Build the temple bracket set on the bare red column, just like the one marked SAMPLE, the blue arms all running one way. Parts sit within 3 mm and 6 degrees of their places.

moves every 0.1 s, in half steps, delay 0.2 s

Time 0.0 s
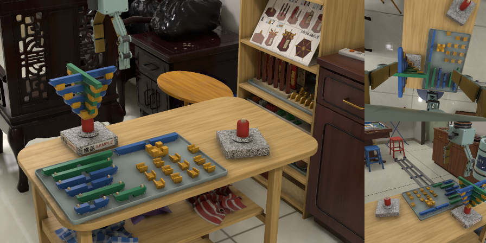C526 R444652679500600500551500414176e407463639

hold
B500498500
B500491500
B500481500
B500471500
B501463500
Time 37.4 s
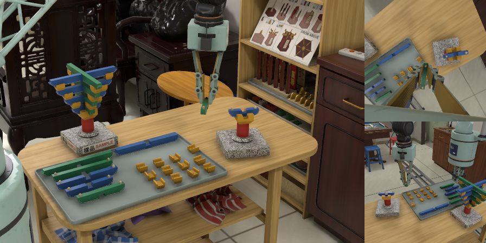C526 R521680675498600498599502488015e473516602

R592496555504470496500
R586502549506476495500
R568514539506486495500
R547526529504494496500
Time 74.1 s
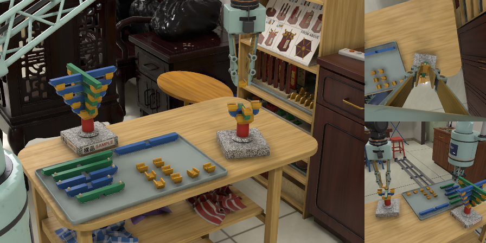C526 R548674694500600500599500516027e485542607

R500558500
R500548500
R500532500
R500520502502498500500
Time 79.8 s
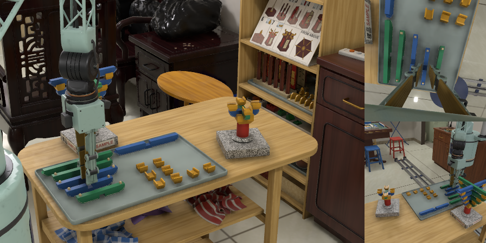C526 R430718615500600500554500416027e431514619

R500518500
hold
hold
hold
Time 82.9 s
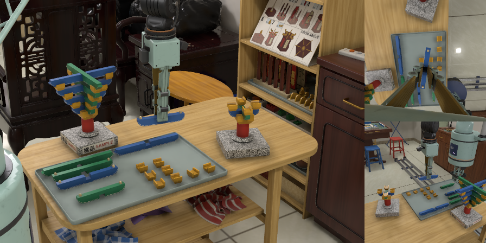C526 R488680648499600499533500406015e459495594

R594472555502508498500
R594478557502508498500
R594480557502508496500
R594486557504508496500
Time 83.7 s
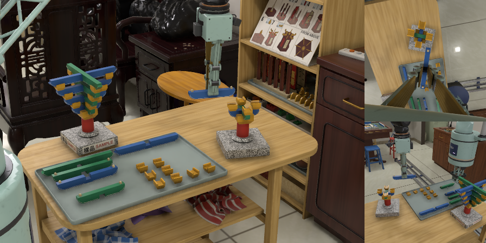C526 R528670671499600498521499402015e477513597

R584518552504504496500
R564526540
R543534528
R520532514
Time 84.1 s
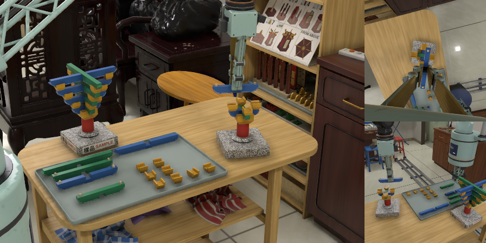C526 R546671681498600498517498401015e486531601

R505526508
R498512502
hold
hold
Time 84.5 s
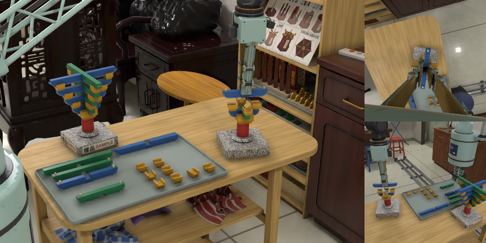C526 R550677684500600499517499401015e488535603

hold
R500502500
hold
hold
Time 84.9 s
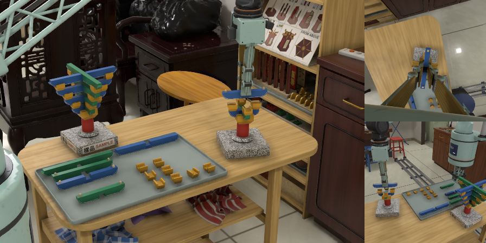C526 R550677684500600500517500401015e488535602

hold
R500508500
R500520500500502500500
R500528502
R498526500
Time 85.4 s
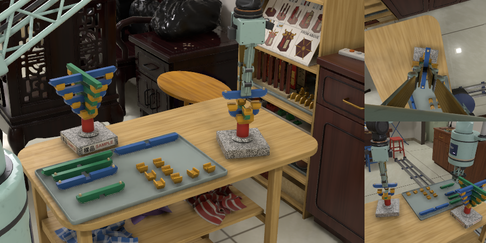C526 R550678684500600500517500401015e488536603

R498522500
R500516500
R500508500
R500502500
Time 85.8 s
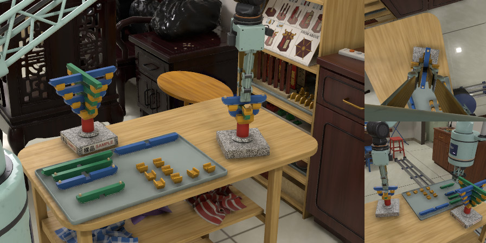C526 R550684684500600500516500401015e488539604

hold
hold
R500500500500500500510
R500500500500500500508
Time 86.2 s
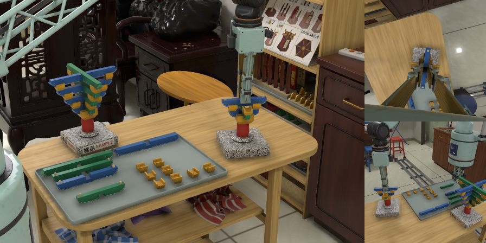C526 R550684684500600500516500401015e488539604

hold
hold
R500494500
R500482500
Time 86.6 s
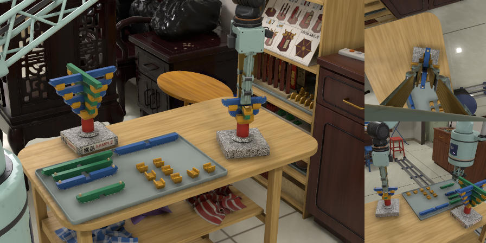C526 R550684684500600500516500401023e488539604

R493468495
R483460488
R463462474500498500500
R439470456500496500500
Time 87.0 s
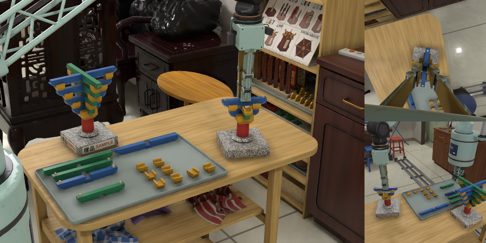C526 R549680683500600500516500401023e487534602

R420482442500494500504
R411490435498492502500
R409500433496490502500
R411506433496490502500
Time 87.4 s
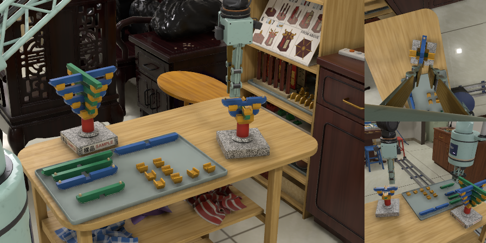C526 R536675674501600502520501402025e479515597

R411514435496490502500
R411518435496490504500
R411524437496490504500
R413528437496490504500
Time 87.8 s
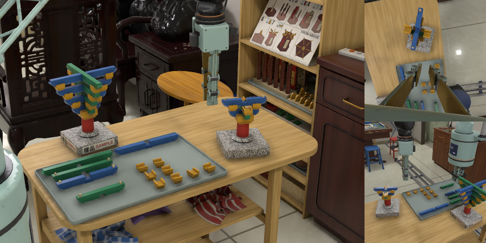C526 R517677660502600502527501404027e470502594

R413532437496490502500
R415534436496490502500
R413536439496490502500
R417540438496490504500
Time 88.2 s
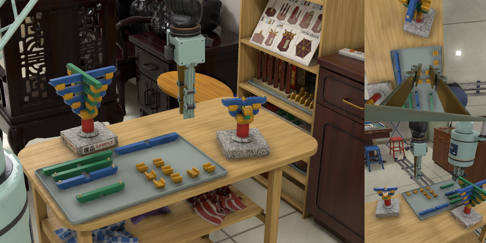C526 R498683647502600502534501406027e463497593

R417540438496490504500
R415540438496490502500
R415542438498490502500
R415542438498490502500
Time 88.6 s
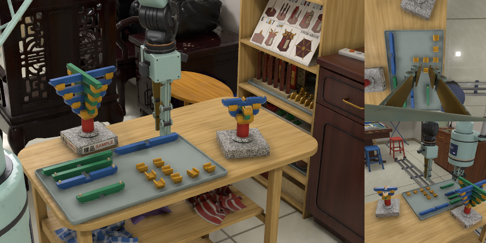C526 R480691634501600501541501409027e458496596

R419542438498492502500
R417544438496492502500
R422546442496490502500
R426546447498490502500
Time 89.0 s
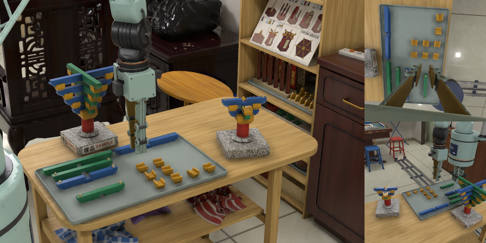C526 R462700622501600501547501411027e451500602

R441548456498492500500
R457548468
R474540481498498502500
R489528491
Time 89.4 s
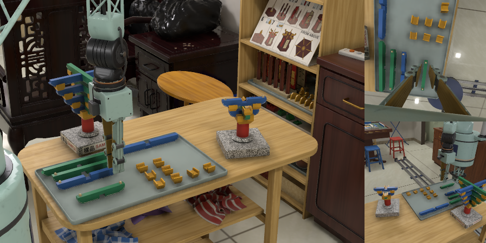C526 R449708612501600501552500414027e447506609

R496516498
R500506500
hold
R500500500
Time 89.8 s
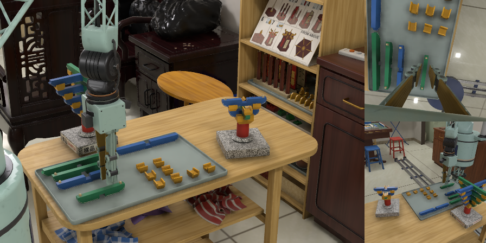C526 R446715610500600500552500415027e447512613

hold
hold
hold
hold
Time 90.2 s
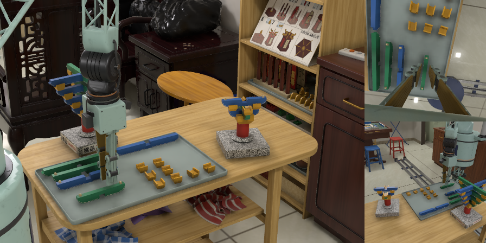C526 R446715610500600500552500415027e447513613

R500508500
R500518500
R500528500
R500532500
R500528500
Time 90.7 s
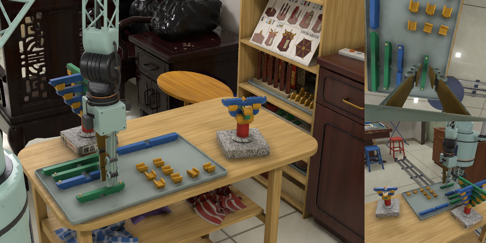C526 R446718610500600500552500415027e448516615

R500518502
R500508500
hold
hold
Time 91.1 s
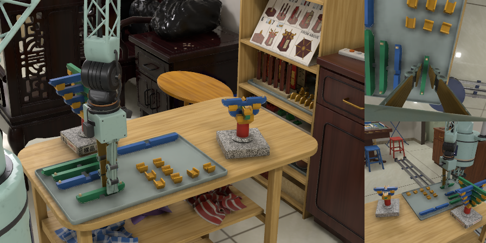C526 R446723610500600500552500415027e448520617

R500500500500500500472
R500500500
hold
hold
hold
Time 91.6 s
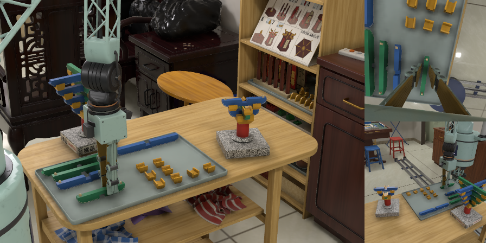C526 R446723610500600500552500415022e448520617

hold
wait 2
R500486500
R500470502
R509442507
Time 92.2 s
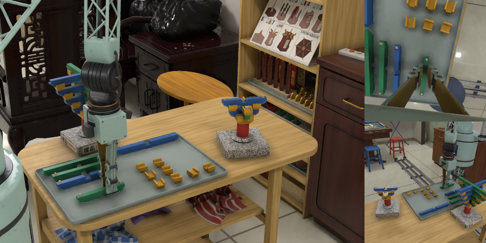C526 R446722610500600500552500415015e448519617

R524424520
R544418536498502500500
R561424550498506500500
R574434559498504500500
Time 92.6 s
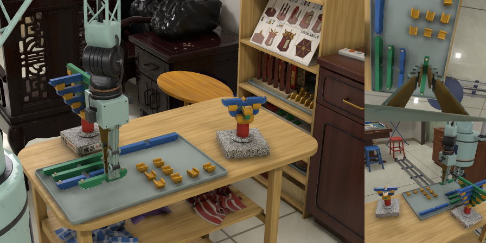C526 R450708614500600501552501415015e448505608

R579438562500496500500
R581446564500484500500
R583448566502474498500
R583450566502468498500
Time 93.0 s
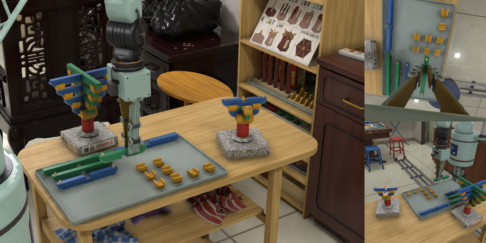C526 R466694626499600499555500416015e453496599

R583450566502464498500
R583452566502462498500
R583452566502462498500
R583454568504462498500
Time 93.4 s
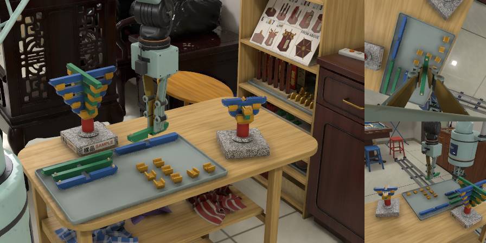C526 R484684640498600499574500433015e458494594

R583458568504462498500
R586460570504462498500
R586462570502462496500
R588468569502462496500
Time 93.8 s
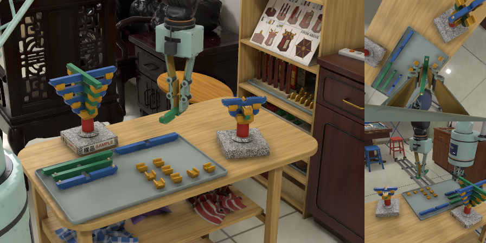C526 R499675652498600499588501453015e463495593

R588474569502462498500
R590480571504462498500
R590486573504462498500
R590494575504462496500
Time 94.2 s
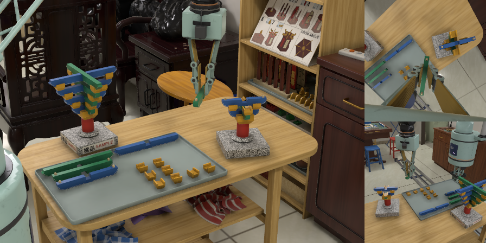C526 R520667668498600498599501483015e471506595

R590502575504462496500
R586510572506468495500
R581518566506476497500
R564528552506486497500
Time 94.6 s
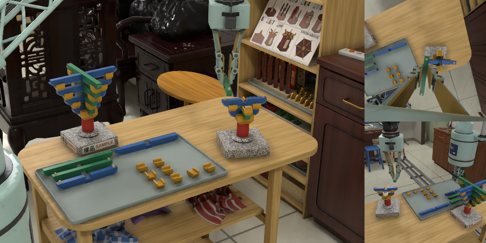C526 R539666683498600498599502510015e480523601

R544536538506494495500
R522534520
R509526509504500496500
R500516502
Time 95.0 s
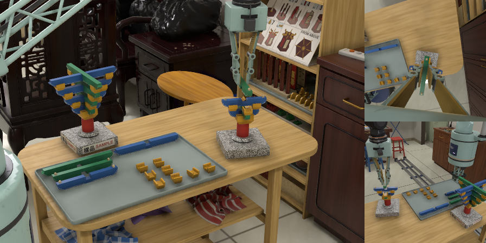C526 R549672691499600499599501517015e486538605

R498508500
hold
hold
hold
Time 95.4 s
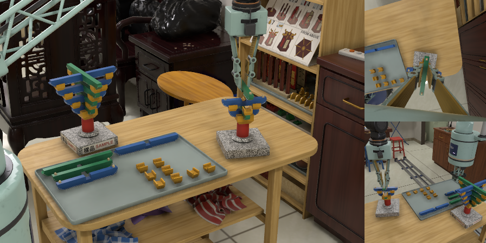C526 R549674691500600500599500517015e486538605

hold
hold
R498510500
R498520502
R500532502
